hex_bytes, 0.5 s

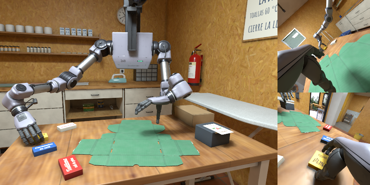R -478 361 770, 30 94 17, 62 -5 -78, 65, tips 15 6 125, 24 86 126, 5 86 125, -14 88 121, -36 85 109. L 48 269 823, -40 91 -13, 91 40 -4, 96, tips 15 12 123, 26 -105 124, 5 -106 125, -16 -106 122, -40 -102 103. Base. Camera 380, 0 17 98, 100 -2 0

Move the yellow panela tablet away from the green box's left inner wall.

84C80A72280080080054280C7FE8008008008008008008008017DA8017FF80D801800800800800800800000800800800800800800800800800800800800800800800800800800
